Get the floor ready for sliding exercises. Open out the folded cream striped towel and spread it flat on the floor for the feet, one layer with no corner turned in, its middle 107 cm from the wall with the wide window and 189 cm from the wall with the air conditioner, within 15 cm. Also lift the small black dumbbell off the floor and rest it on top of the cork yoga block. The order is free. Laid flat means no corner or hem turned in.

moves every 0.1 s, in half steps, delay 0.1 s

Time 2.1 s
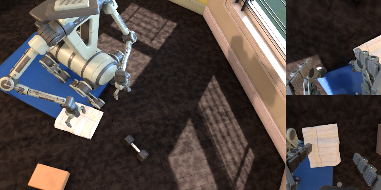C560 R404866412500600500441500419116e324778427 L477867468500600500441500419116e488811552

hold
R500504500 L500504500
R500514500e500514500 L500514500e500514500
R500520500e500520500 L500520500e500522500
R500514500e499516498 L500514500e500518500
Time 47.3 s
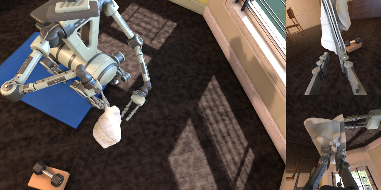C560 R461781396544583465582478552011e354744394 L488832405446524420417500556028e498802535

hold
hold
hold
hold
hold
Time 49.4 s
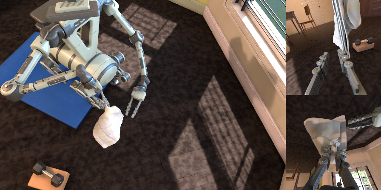C560 R461781396544583465582478552011e354744394 L495831409464524410407500537028e499805547

hold
L500502496
L497504490
L494504485
L491506480
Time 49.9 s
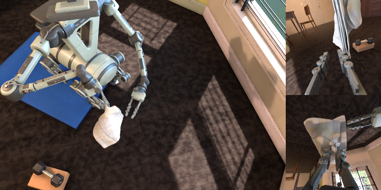C560 R461781396544583465582478552011e354744394 L494831407464524410407500537028e498805545

L490506483500498500500
L489504488500496500500
L485504497500494500500
L481502506500490500500
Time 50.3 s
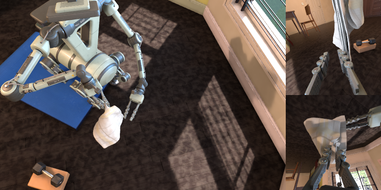C560 R461781396544583465582478553011e354744394 L491833405466524409406500535028e497806543

L480502509500486500500e513498527
L477502508500484500500e521490525
L482500508500484500500e524484519
L482500508500486500500e514492513
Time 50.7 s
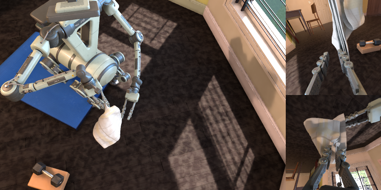C560 R461781396544583465582478553011e354744394 L487833406477524406403500523028e501804548

L481500506500488500500e489512513
L475500505500490500500e453538515
L481498504500488500500e433550515
L490500503500488500500e441540510
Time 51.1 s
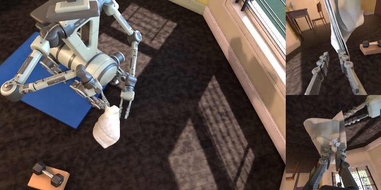C560 R461781396544583465582478553011e354744394 L482833408486524404401500515028e492811551

L497502502500492500500e463524507
Le480510502
hold
hold
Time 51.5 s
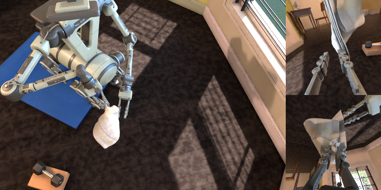C560 R461781396544583465582478553011e354744394 L482833408489524404401500511028e487814552

hold
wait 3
Le513494499
Le530484500
Le536478498
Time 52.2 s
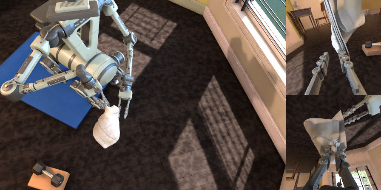C560 R461781396544583465582478552011e354744394 L482833408489524404401500511028e490812552

L501500502e536476498
Le530478497
Le526480497
Le525482495
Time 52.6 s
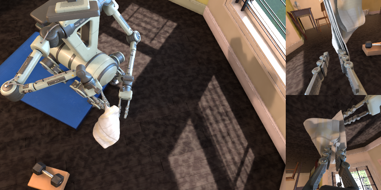C560 R461781396544583465582478552011e354744394 L482833408489524404401500511028e497808551

Le522484495
L498500501500498500500e512490498
L496500500500494500500
L492500502500490500500
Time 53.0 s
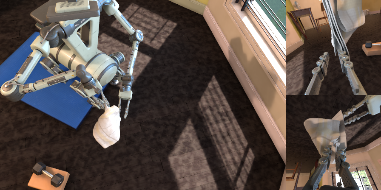C560 R461781396544583465582478553011e354744394 L482833408490524403401500510028e498807551

L486498503500486500500
L484498504500482500500
L489500504500484500500
L495502503500488500500
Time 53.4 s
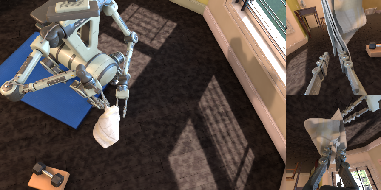C560 R461781396544583465582478553011e354744394 L479833409501525403400500499028e484816553

L498500501
hold
hold
hold
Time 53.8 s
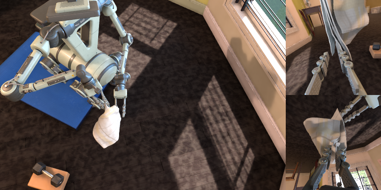C560 R461781396544583465582478552011e354744394 L478833409504524403400500496028e481817553

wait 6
L502500495
L503502489
L506502483500502500500
L508504477500504500500
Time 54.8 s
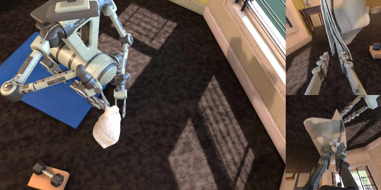C560 R461781396544583465582478552011e354744394 L479833407504524403400500496028e482817551

L511504475500506500500
L513504474500510500500
L513504479500510500500
L510504485500506500500
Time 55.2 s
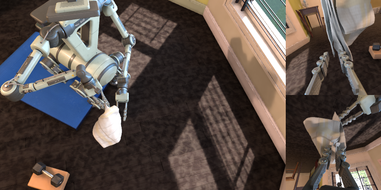C560 R461781396544583465582478552011e354744394 L481834402498524403400500502028e490811545

L505502493500504500500
hold
hold
hold
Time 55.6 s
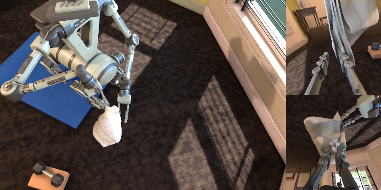C560 R461781396544583465582478553011e354744394 L482835400496524403400500504028e492809544

hold
hold
hold
hold
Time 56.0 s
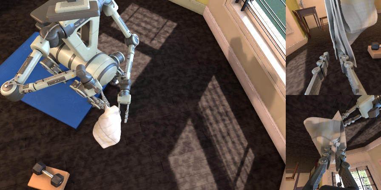C560 R461781396544583465582478553011e354744394 L482835400496524403400500504028e492809544

hold
hold
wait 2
L500500496500500500472
L499502494
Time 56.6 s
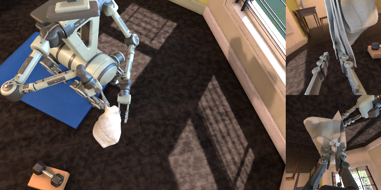C560 R461781396544583465582478552011e354744394 L482835400496524403400500504028e492809544

L498504492
L496506493
L495504496
L495502498
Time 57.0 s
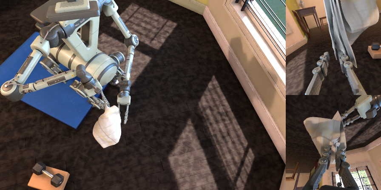C560 R461781396544583465582478552011e354744394 L481835399496524403400500504018e491810542

L495500498
L496500500
hold
L502498503
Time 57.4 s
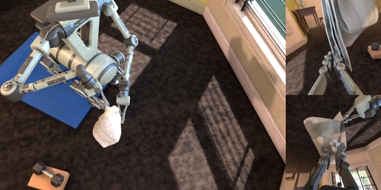C560 R461781396544583465582478553011e354744394 L481836399496524403400500504002e490810542

L510494513500504500500
L517492523500508500500
L525490536500510500500
L531486542500512500500
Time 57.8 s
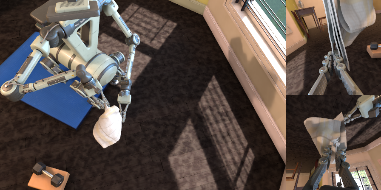C560 R461781396544583465582478553011e354744394 L483834402493524403400500508002e498806546

L528486537501510502500
L519490526501508502500
L510496513
L503500505500502500500
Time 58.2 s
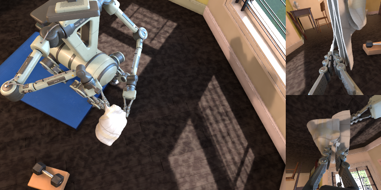C560 R461781396544583465582478553011e354744394 L488832409486524404401499514002e508798551

hold
L500500500
hold
hold
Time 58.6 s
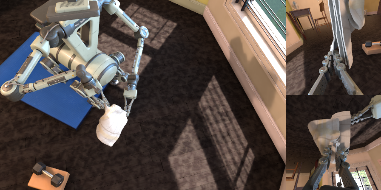C560 R461781396544583465582478553011e354744394 L488832410486524404401499514002e508798551

hold
hold
hold
hold
hold
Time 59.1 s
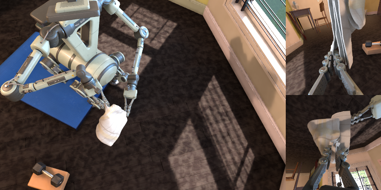C560 R461781396544583465582478553011e354744394 L488832410486524404401500514002e508798551

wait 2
R502498499503502498500 L502496503500500496500
R505498497507504496500 L506490506501500490500
R510498492510506494500 L509484511504500482500
R512496489513508490500 L513478516504502475500
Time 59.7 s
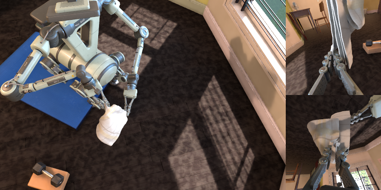C560 R462781396545583468583475550011e354744394 L489830411488526404401505514002e509797552

R516496487518510488500 L516474521506502469500
R519496485523514487500 L517472523507500467500
R521496484523514487500 L517468523507500464500
R519496485522514486500 L517468523506502462500
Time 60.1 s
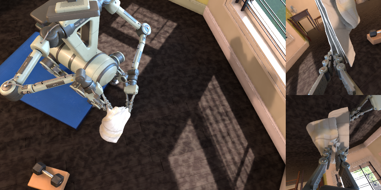C560 R466780393549584476584461537011e353745394 L493825415494533406405527515002e514792556

R519496485522514486500 L518468524506502462500
R519496485523514485500 L518470524507500464500
R519496485523514485500 L520468523507500464500
R518496483523514487500 L517468523506500465500
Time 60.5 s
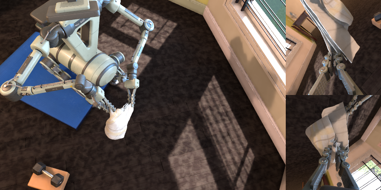C560 R470780389556582485582447520011e352745395 L496817421504538408417552518002e519786559

R521496484523514487500 L518470524506500465500
R521494484522514486500 L520468523507500464500
R518494483522514486500 L520464523507500464500
R518496483523516487500 L521456521507498464500
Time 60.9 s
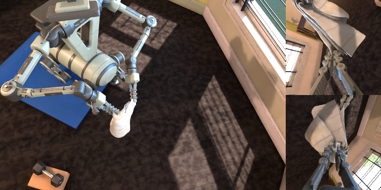C560 R475779386563578493578437502011e353746395 L501810426515540410434572521002e522779561

R518496483523514487500 L525444516507496464500
R516496484518514488539 L529432511508494466500e523446485
R512496489515512489500 L533416507509490467500
R508498493510508494500 L539404504510488469500
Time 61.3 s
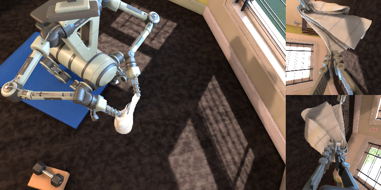C560 R479778383569573499571432484010e353747395 L506797429529540413454586524002e527768558

R503500496505504497500 L538400502510488469500
R501502502503502498500 L537398500509490467500
R499508503505504497500 L536400498509492467500e514430476
R499516507510506494500 L537406497510496469500e510426481
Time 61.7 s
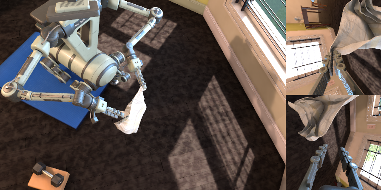C560 R479778382571571500569431478049e353747395 L515775429545537419474592528002e531754552

R498528513516508491500 L534416495513502470500e508428489
R498536517521512488500 L532424491516506471500e506432494
R498542522526516485500e474500510 L532428491517510470500e504434503
R498544522528518484500e474492510 L529430491517514470500e501436506
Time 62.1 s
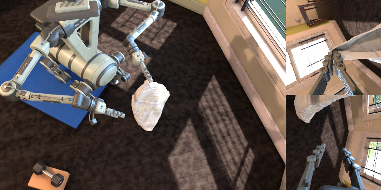C560 R479785385576565504561430463050e348748397 L522757428552535422496592539002e532738551

R499544523528516484500 L529430491518514471500e500434512
R497552523528516484500 L531438490518514471500
R497546523530518483500 L531432490518514471500
R498546524530518483500 L529430491518514471500
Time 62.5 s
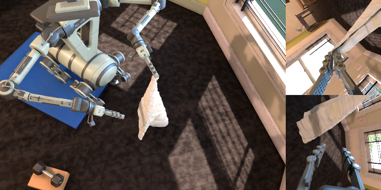C560 R479795390584554506547434441050e344749399 L529742426551535421521584550002e531725552

R502548524528516484500 L529432491518514471500
R506548527528516484500 L529434491518514471500
R513546532528518484500 L529434491518514471500
R521546538530516483500e527520494 L529432491518514471500
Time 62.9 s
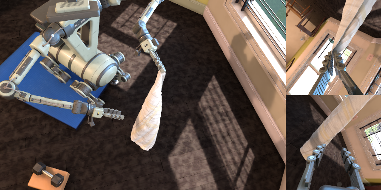C560 R479806395591542505530444422050e344753399 L535727424550535421543569558002e529714553

R533546546530516483500e541522487 L532432491520514470500
R537544550528516484500 L529432491519514469500
R539552549529520486500 L529432491517514470500
R540552551531518485500 L529432491518514471500
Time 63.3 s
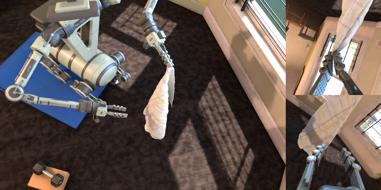C560 R487816406596530501513460409050e354761397 L542712422549536421563548561002e526704552

R540548551530516483500e543576515 L530432492518514471500e481460490
R540546551528518484500e544580521 L529432491519514469500
R537546550528518484500 L529434491519514469500
R536544549526516485500 L529436491518514471500
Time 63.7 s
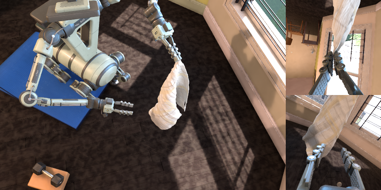C560 R496826417598518493496481402050e364778401 L549697420549537421577524559002e522696549

R532538542523512487500 L525442491516512475500
R525528532517510490500 L519452494513510479500
R515518519511508496500 L514466497507506484500
R509510511506504499500 L508478498504504491500
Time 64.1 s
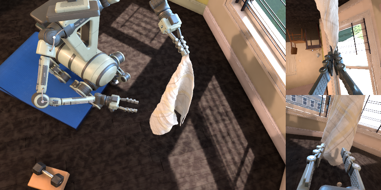C560 R502834426598511486486498401050e371790407 L554686418548538421584503553002e519693545

hold
R501500502502500499500 L502498499501500497500
hold
hold
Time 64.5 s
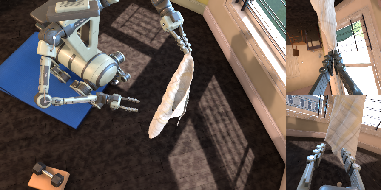C560 R503835426598511485485500401050e372790408 L555684417549537421585500553002e518693544

hold
hold
hold
hold
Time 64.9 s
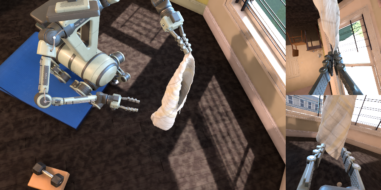C560 R503835426598511485485500401050e371790408 L555684417549537421585500553002e518693544

hold
hold
hold
hold
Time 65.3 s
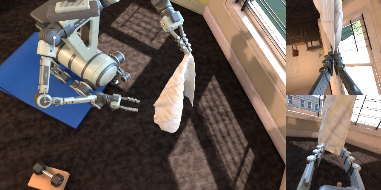C560 R503835426598511485485500401050e371790408 L555684417549537421585500553002e518693544

hold
hold
hold
hold
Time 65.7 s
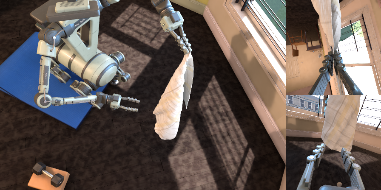C560 R503835426598511485485500401050e371790408 L555684417549537421585500553002e518693545

hold
hold
hold
hold
